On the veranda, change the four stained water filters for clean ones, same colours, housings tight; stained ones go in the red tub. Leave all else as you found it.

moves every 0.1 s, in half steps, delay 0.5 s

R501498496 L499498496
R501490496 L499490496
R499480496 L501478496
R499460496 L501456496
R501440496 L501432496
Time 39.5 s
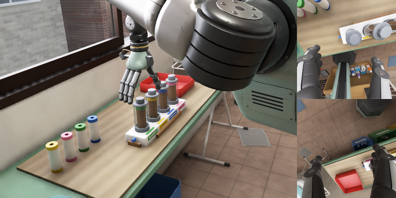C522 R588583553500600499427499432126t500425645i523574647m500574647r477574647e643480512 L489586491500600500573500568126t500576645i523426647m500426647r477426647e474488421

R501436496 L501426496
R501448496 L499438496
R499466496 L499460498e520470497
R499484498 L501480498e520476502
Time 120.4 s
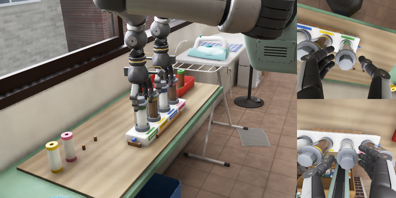C522 R509602541501600500525500597063t500459645i523539647m500539647r477539647e556483578 L486601501500600500475500403063t500541645i523461647m500461647r477461647e480500435

hold
R502500499500504500500t500503500i500496500m500496500r500496500 L502500499500504500500t500497500i500504500m500504500r500504500
R502500499500508500500t500507500i500493500m500493500r500493500 L502500499500506500500t500493500i500507500m500507500r500507500
R502498499500508500500t500510500i500490500m500490500r500490500 L502498499500508500500t500490500i500510500m500510500r500510500
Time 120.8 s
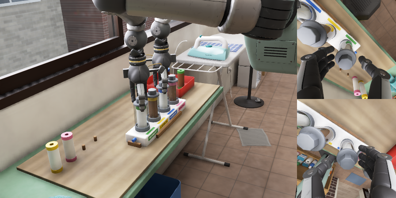C522 R509602541500600500486500599063t500459645i523539647m500539647r477539647e557484578 L486601501500600500514499401063t500541645i523461647m500461647r477461647e480501434

R502498499500508500500t500508500i500494500m500499500r500494500 L502498499500510500500t500489500i500510500m500499500r500506500
R504498499500526500500t500507498i500498499m500496499r500498499 L503498497500526500500t500493498i500502499m500504499r500502499e501490502
R504498499500548500500t500518495i500493498m500489498r500493498 L503498497502548501500t500483495i500506498m500511498r500507498
R502498501500574500500t500530488i500487496m500480495r500486496 L502498501500574500500t500472489i500512496m500521495r500514496
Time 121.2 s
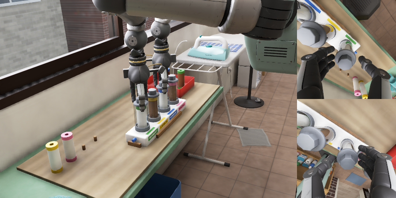C522 R509602541500600500488500599060t500460645i523537647m500538647r477538647e556484578 L486601501500600500513499401060t500540645i523463647m500462647r477463647e480501434

R501498502500594500500t500531487i500486496m500478495r500486496 L501498502500592500500t500470487i500514496m500524494r500516495
R501498502500600500500t500534485i500483496m500472493r500483496 L503496503499600502500t500467486i500517496m500529493r500520495e505480512
R503498503500602500500 L503496503499602502500r500518495
R503496503499604502500 L503496503500604500500t500467486e506478514
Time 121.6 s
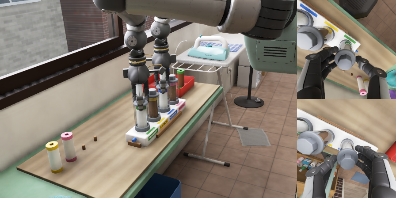C522 R509602541500600500503500600051t500468645i523530646m500536647r477530647e556484579 L486601501501600500497500400051t500532645i523471646m500463647r477470647e480500434

R503496503498602501500m500472493 L506496502500604500500
R503498503498604501500 L506496502499604502500
R506498502500604500500 L506496502499604502500e507480517
R506498502500602500500 L506496502499604502500
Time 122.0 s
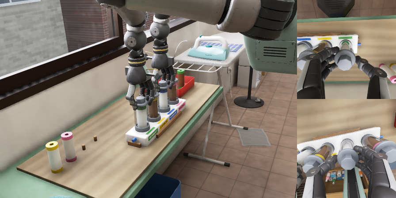C522 R508602541501600501566499575048t500470644i523526645m500535647r477526646e556490582 L486601501500600500434500425048t500530644i523474645m500464646r477473646e481497435

R504498501499602502500e502522509 L506496502499602502500
R504498501499604502500 L506496502499602502500
R506498502500604500500e501510504 L506496502500604500500
R504498501500604500500e500500500 L506496502500606500500e502498507
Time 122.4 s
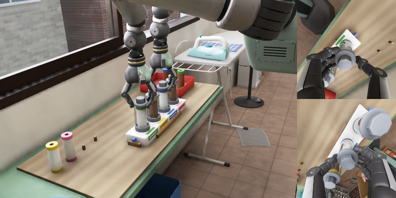C522 R508602541501600500600499506047t500470644i523526645m500535647r477526646e557496586 L486601501500600500400500493047t500530644i523474645m500465646r477473646e482493437

R504498499500604500500 L506498500500604500500
R504498499500604500500e500498500 L506496500500604500500e498506499
R504498499499598502500 L506496500502600501500
R504498499502584501500e498504499 L505496497502584501500
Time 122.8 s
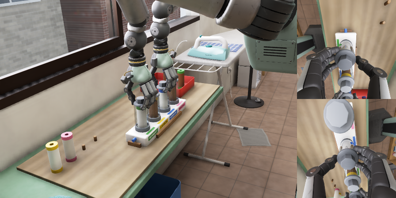C522 R508602541500600500576500435047t500470644i523526646m500535647r477526646e558501588 L486601502500600500424500565047t500530644i523474646m500465646r477473646e483489439

R505496497500564500500e499496498 L507496498500564500500
R503496497500542500500 L505496497500542500500e499504502
R503496497500524500500e496490493 L505496497502524501500
R503496497502512501500 L503496497502512501500
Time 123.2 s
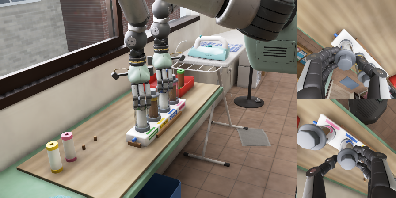C522 R509602542500600499509499400047t500470644i523526646m500535647r477526646e558501589 L486601503500600499491501600047t500530644i523474646m500465647r477473646e484488440

hold
hold
R502496499500532500500 L505496497500532500500e498504499
R503496497500562500500 L505496497500562500500e493516494
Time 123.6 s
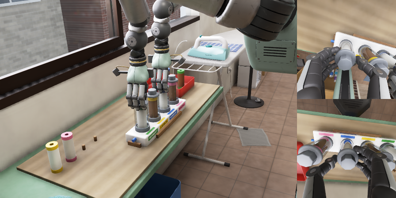C522 R509602542500600499467499406047t500470644i523526646m500535647r477526646e558501589 L486602503500600499533500595047t500530644i523474646m500465647r477473646e484487441

R503496497500562500500 L503496497501562498500
R502496499501548498500e495500494 L503496497501550498500
R502496499501526498500 L503496497502528501500
R502496499502510501500
